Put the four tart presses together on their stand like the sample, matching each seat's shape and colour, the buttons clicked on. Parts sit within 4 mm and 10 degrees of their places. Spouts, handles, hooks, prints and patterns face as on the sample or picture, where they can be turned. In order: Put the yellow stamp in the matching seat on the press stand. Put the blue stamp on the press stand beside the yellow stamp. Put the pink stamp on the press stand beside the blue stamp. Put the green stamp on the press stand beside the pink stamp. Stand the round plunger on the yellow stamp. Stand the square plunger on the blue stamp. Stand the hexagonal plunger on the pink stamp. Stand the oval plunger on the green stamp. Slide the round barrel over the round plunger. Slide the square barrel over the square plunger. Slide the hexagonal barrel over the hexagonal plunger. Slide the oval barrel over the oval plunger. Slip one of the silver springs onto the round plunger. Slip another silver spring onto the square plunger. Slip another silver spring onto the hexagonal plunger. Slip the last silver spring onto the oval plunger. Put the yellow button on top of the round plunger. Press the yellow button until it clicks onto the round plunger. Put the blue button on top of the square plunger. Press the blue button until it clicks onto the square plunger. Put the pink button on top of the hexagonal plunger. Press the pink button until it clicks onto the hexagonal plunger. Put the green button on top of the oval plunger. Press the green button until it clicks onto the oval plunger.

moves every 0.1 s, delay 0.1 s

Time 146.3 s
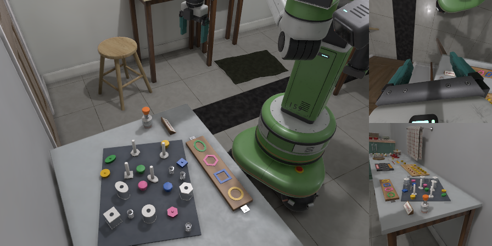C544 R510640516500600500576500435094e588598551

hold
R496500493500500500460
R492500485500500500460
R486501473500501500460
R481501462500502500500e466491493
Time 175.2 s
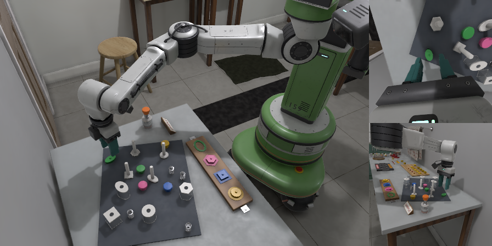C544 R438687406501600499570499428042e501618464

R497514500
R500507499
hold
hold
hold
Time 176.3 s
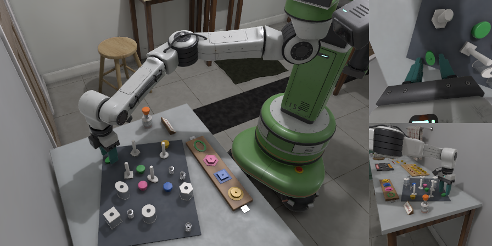C544 R438695406500600500569500428042e501622463

R500506501500500500478
R500503500
R500502500e499497498
Re500497500
hold
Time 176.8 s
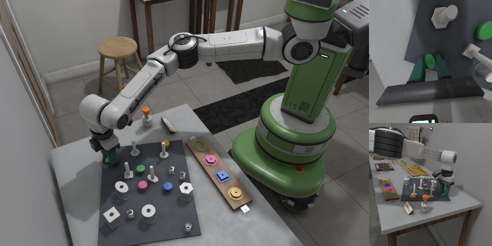C544 R437698406500600500569500428024e501623462

R500499500500500500494
hold
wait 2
R500493501500499500500
R501485501500497500500
R504473501500492500500
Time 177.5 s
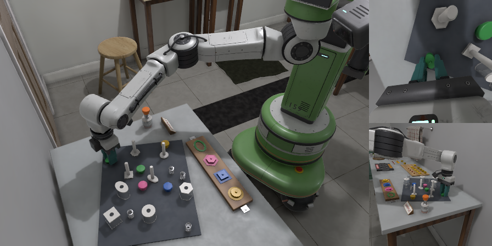C544 R437696406500600500570500429023e501622463

R510466501500487500500
R520463504500483500500e500475524
R529466507500482500500
R537473508500482500500
R543481508500482499500
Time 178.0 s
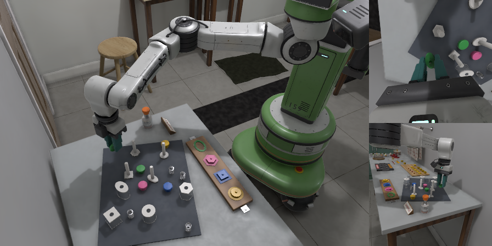C544 R447679408499600500587501450023e502611477

R546488509500482499500e508489533
R547493510501481499500e508491529
R548497510501481499500e509493528
R548499509500482499500e509496526
R548500509500482499500e509497524
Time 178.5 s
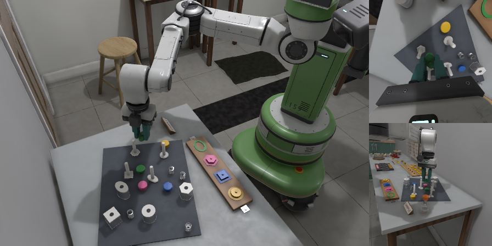C544 R469674412499600500598501479023e506606490

R548500509500482499500e509497522
R548502509500482499500e508499518
R548503509500481499500e508500518
R548506509500481500500e507501514
R546510509500482500500
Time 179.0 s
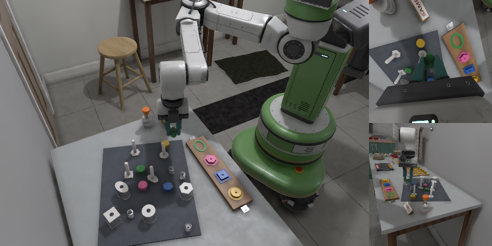C544 R495675417500600500599500513023e510605501

R542516508500483499500
R535521507500484499500
R523524505500486500500
R513524502500489500500
R505519501500494500500
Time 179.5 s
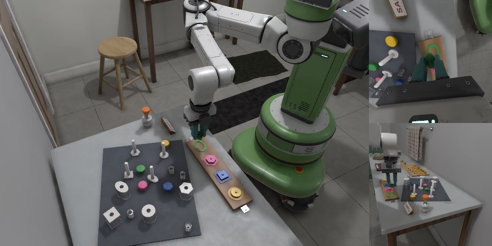C544 R515685421500600500590500544023e512613505

R502513500
R500507500
hold
hold
hold
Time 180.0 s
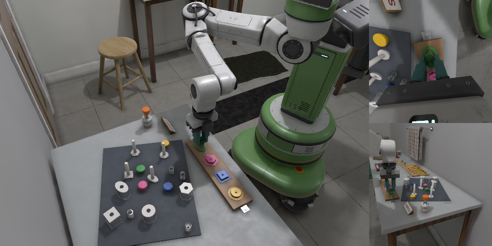C544 R516690421500600500588500547023e512616505

hold
hold
hold
R499499500
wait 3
R500505500
R500510500
R500512500
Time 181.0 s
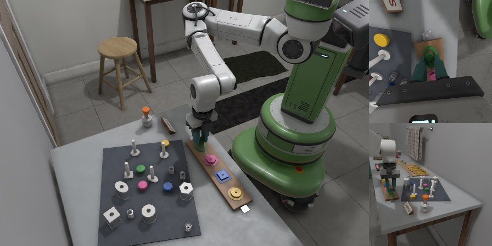C544 R516691421500600500588500547023e512617505

R500511500
R499508500
R500505500
R500502500
hold
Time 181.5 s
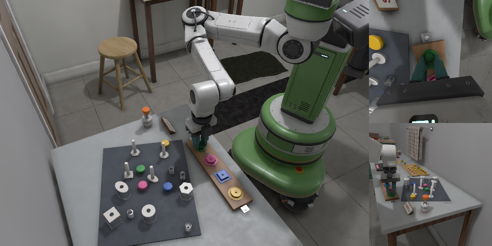C544 R516696421500600500588500547023e512620505

hold
R499500500500500500513
R499499500
hold
hold
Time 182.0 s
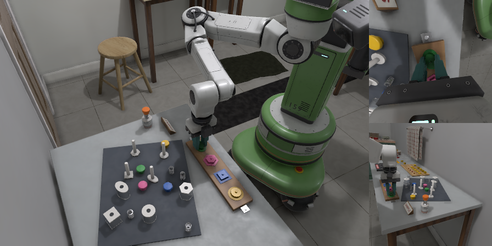C544 R516696421500600500588500547023e512620505

hold
hold
hold
hold
R501493500500500500491
R501486500500501500500
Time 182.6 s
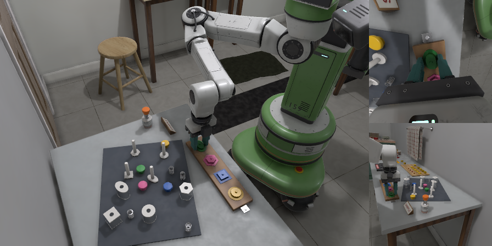C544 R516695420500600500588500547036e512619505

R500480500500506500500
R498477500500512500500e500483501
R496473499500516500500
R493472498500517500500
R488473496500518500500
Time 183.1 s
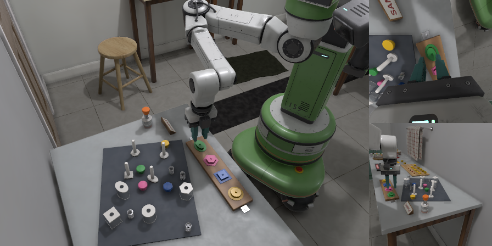C544 R514683420500600500595500530027e512612505

R484475495500518500500
R479480493500518500500
R475485492500518500500
R473491491500517500500e496492491
R472496492500517500500
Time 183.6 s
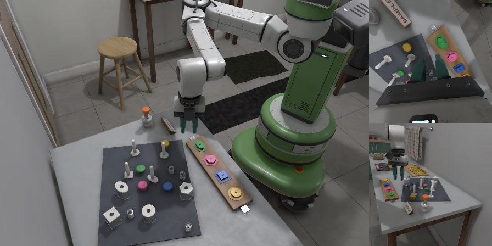C544 R504672417500600500600500497027e511606503

R471499491500518500500
R471500491500518500500
R473502491500517500500
R475504492500515500500
R480506494500512500500
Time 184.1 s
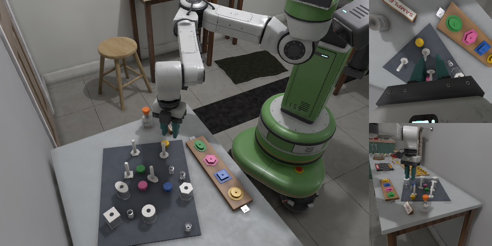C544 R487673412501600500593500463027e508606495

R486509496500510501500
R494509498
R499509500
R500505500500500500500e500499500
R500502500
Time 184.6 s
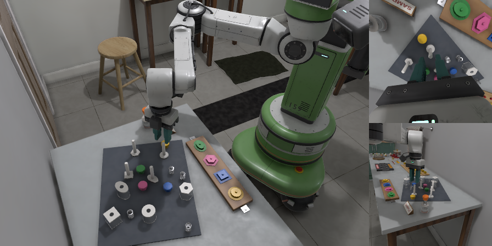C544 R484677411500600500589500454027e507609493

R500500500
hold
hold
R500505500
R501512500
R501519500
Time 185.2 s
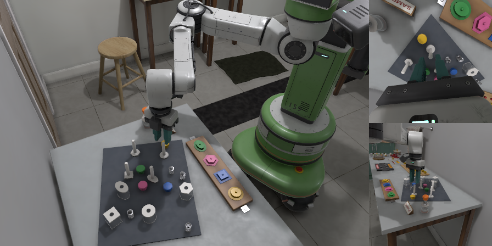C544 R484678411500600500589500455027e507609493

R500521500
R500517500
R500511500500500500481
R500506500
R500503500
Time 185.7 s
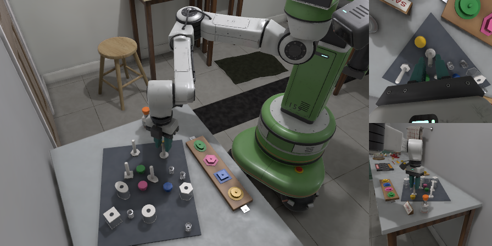C544 R484688411500600500589500454027e506615493

hold
hold
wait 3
R500499500500500500497
R500499500500500500497
R500500500500500500497
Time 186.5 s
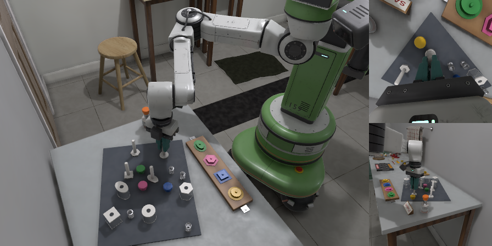C544 R484688411500600500589500455010e506615493

R500500500500500500497
R500496500500500500497
R500489500500501500497
R506480496500502500497
R516472490500504500497e499482497
R528471482500505500497e497479489
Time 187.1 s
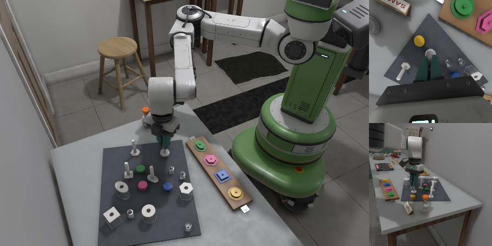C544 R487680409500600500588500452010e506611492

R537478475500506500497e495485483
R543486471500507500497e494491478
R545492470500507500497e493494474
R547496470500507500497
R547498469500506500497
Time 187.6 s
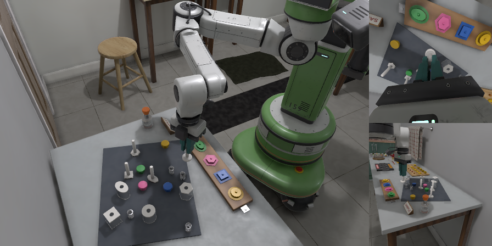C544 R506673395499600500582501442010e504606483

R546500469500506499497
R546501469500507499497e495500460
R545501470500507500497e497499458
R543502472500506500497e500501456
R538505475500505500497e501506461
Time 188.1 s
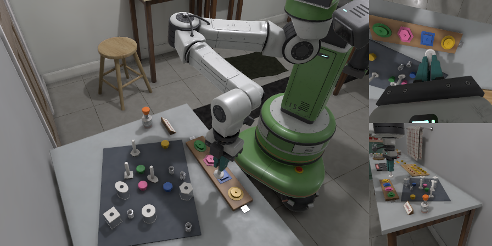C544 R531673379499600500574501433010e501606461

R530507480499505500497e503506467
R520509487499503500497
R509510495500501499497
R502508499500500499497
R500504500500500500497
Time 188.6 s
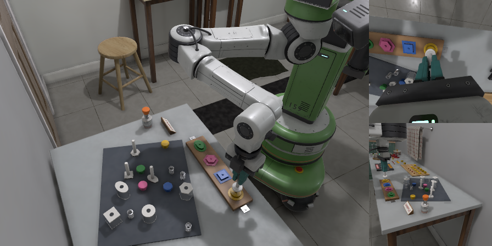C544 R542678371500600500570500429010e501609446

R500501500499500500497
R500500500499500500497
R499499500500500500497
R500499500500500500497
R500499500500500500497
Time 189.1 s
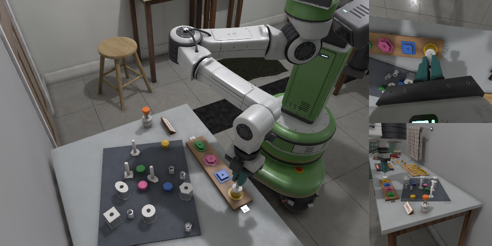C544 R542679371500600500570500429010e501610446

R500502500500500500497
R499507500500500500497
R499510500500500500497
R500511500500500500497
R501510500500500500497
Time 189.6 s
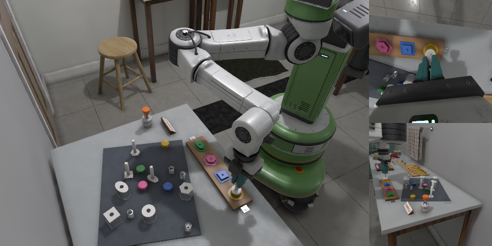C544 R542682371500600500570500429010e501611446

R500506500500500500497
R500503501
hold
hold
R500501501500500500513
R500500501
R500499501
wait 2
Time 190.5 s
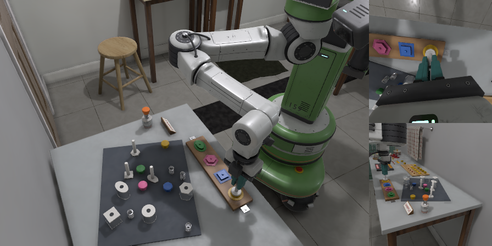C544 R542683371500600500570500429017e501613447

hold
hold
hold
R500492500500500500504
R500482500e501486499
R499468500e501478501
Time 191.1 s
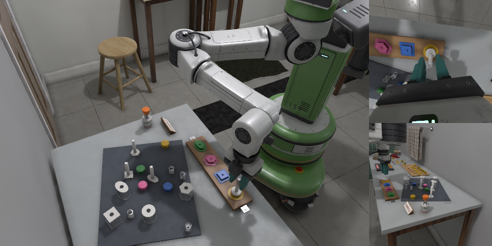C544 R542680371500600500570500429027e501610447

R496460501500501500500e501475505
R477469505500503500500e500481516
R457484509501505500500e498489528
R446494511500505500500
R445498511500505500500
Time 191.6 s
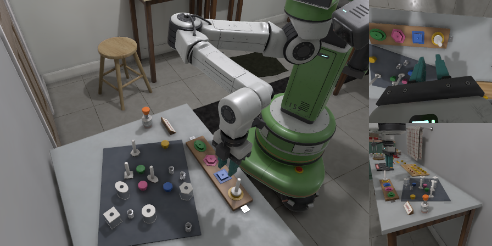C544 R529667374500600500566500425027e501603453

R445500511500506500500
R444500511500506500500e500502521
R444500512500506500500e501498516
R445500512500506501500
R445499511500505501500
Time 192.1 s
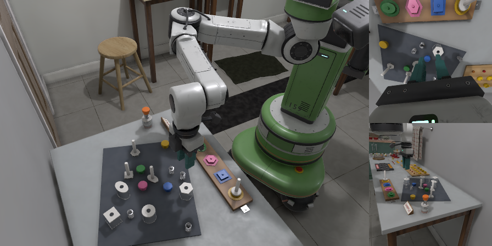C544 R497667381500600500557500418027e501604467

R445499511500505500500
R445501511500506500500
R445503511500506501500e499502495
R447506511500505501500e499503493
R451510510500505501500e499508491
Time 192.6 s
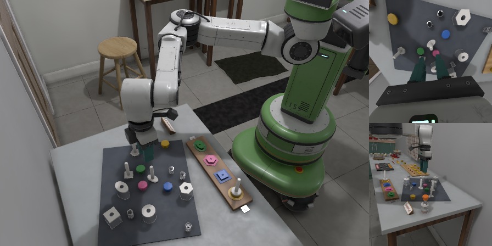C544 R470668386500600500550500413027e501606467

R462516508500505501500e499511491
R475519504500503501500
R488517502500502501500
R497513500
R500507500
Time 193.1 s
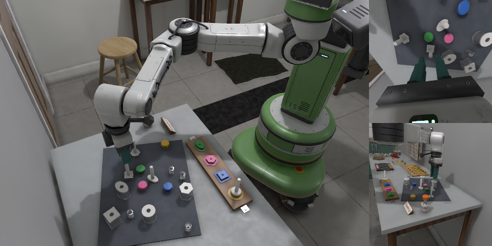C544 R455677390500600500544500410027e501612463

hold
hold
hold
R500505499
R500512499
R500519499
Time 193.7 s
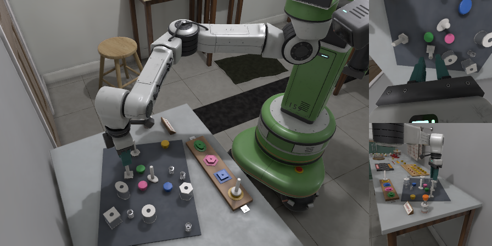C544 R455679390500600500544500410027e500614463

R500521500
R501518500
R500511500500500500481e500503498
R500506500
hold
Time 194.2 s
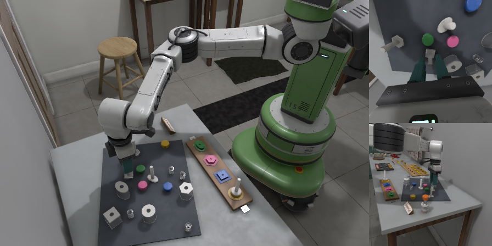C544 R455687389500600500544500410027e501618462

hold
hold
hold
hold
R500500500500500500497
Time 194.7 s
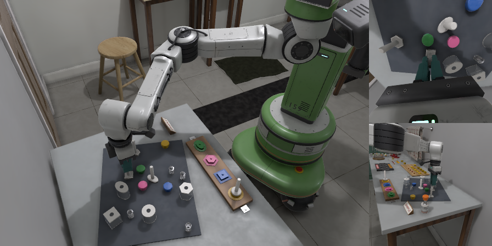C544 R455688389500600500544500410010e501618462

R500500500500500500497
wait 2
R501493500
R501484500
R501471500500499500500
R504462500500498500500
R517460500500497500500e501474510
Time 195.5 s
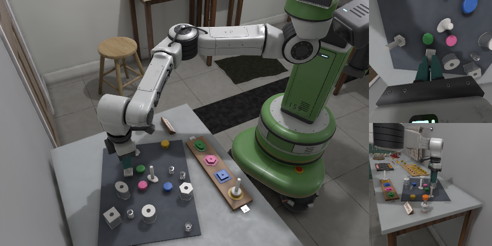C544 R456679389500600500545500411010e501613463

R531466500500495500500
R543477500500494500500
R550488499500494499500
R553496499500494499500
R554499499500494499500e502495512
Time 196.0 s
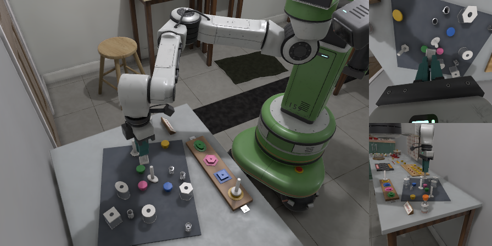C544 R476666389499600500553500415010e502605472

R554500499500494499500e502493509
R554501500501494500500
R554501499500494500500
R554501499500494499500
R553503499500494499500
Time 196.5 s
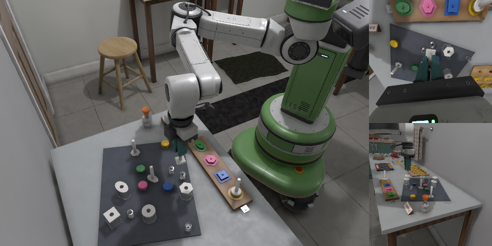C544 R501666388499600500561501421010e502603474

R553505499500494499500e499499489
R550509499500495499500
R544513500500495499500
R532519499500496499500
R519521499500497500500
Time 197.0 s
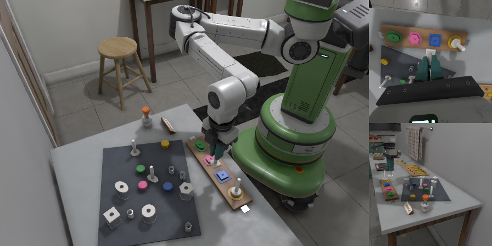C544 R530671388500600500570500428010e501606468

R509518500500498500500
R503511501
R500506500
hold
R500500500
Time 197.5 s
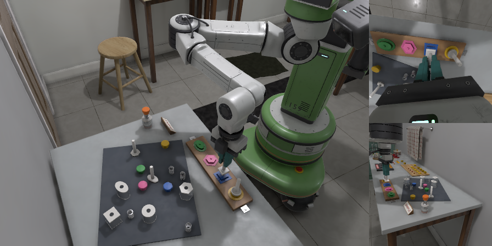C544 R533679388500600500571500430010e501610467

hold
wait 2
R500504500500499500500
R500509500
R500511500
R500510500
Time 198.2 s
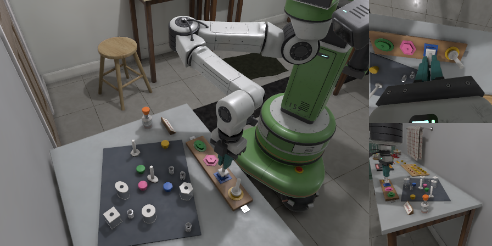C544 R533682388500600500572500430010e501612467

R501508500
R500505500
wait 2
R500501501500500500513
R500500501
R500499500
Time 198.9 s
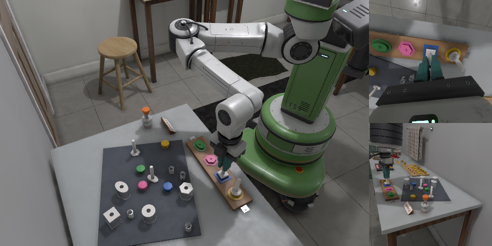C544 R533683388500600500572500430010e501613467

R500499500
hold
hold
hold
hold
R500493500500500500504e500491500
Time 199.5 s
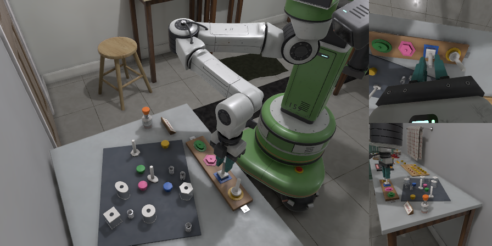C544 R533683388500600500572500430023e501613467

R500485500
R500473500
R496465502
R480469507
R462480513
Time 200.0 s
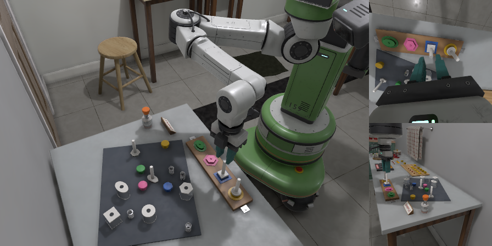C544 R530670389500600500572500430027e501604470

R453490516
R451495517e506496527
R450498516
R450499516
R451500517
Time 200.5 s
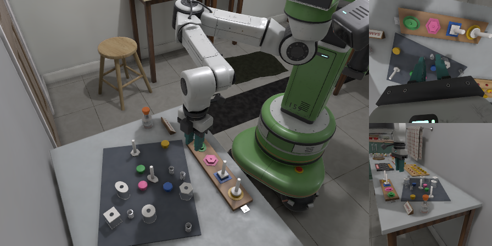C544 R504667398500600500572500430027e504603484

R451500517e503501512
R451500517e502501508
R451501516e501503505
R451503517e501503504
R451504516
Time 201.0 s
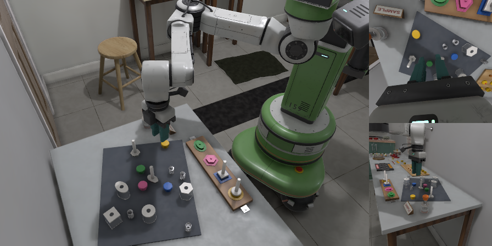C544 R477668407500600500572500431027e505605488

R454507515
R459511513
R470515510
R482518506
R492516503e498506496
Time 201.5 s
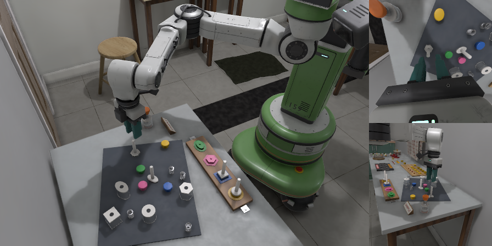C544 R459673413500600500572500430027e505609487

R497511500
R500505500
R501502500
hold
hold
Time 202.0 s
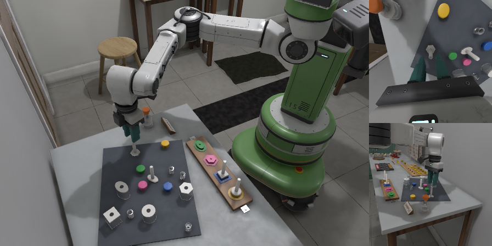C544 R458677414500600500572500430027e504612486

hold
R500505500
R500512500
R500519499
R501521500
R501518500
